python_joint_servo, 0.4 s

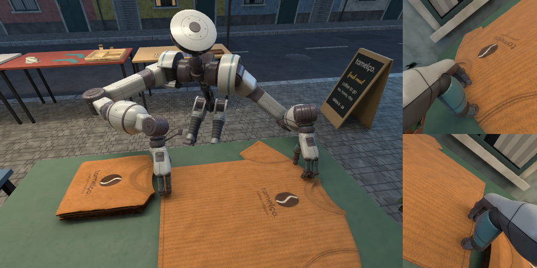R joints 120 32 -86 108 -126 70 -124, 762 55 21, 0 0 -100, 91 41 0, 62, tips 21 17 153, 30 99 154, 6 99 154. L joints 19 48 44 127 47 -94 23, 510 612 23, 0 1 -100, -91 -41 -1, 62, tips 22 -17 153, 30 -99 154, 6 -99 154. Torso joints 271. Base. Camera 1234 371 690, -76 -25 -60, -30 95 -2
right.servo_j([2.091, 0.550, -1.504, 1.881, -2.191, 1.220, -2.156])
right.gripper.move(0.062)
right.move_thumb(0.021, 0.017, 0.153)
right.move_index(0.030, 0.099, 0.154)
right.move_middle(0.006, 0.099, 0.154)
left.servo_j([0.339, 0.844, 0.774, 2.220, 0.819, -1.649, 0.403])
left.gripper.move(0.062)
left.move_thumb(0.022, -0.017, 0.153)
left.move_index(0.030, -0.099, 0.154)
left.move_middle(0.006, -0.099, 0.154)
torso.move(0.271)
base.move(0.000, 0.000, 0.000)

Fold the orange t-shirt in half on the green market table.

right.servo_j([2.086, 0.547, -1.507, 1.877, -2.194, 1.218, -2.156])
right.gripper.move(0.063)
right.move_middle(0.006, 0.100, 0.155)
left.servo_j([0.334, 0.835, 0.768, 2.217, 0.810, -1.638, 0.400])
left.move_thumb(0.021, -0.017, 0.152)
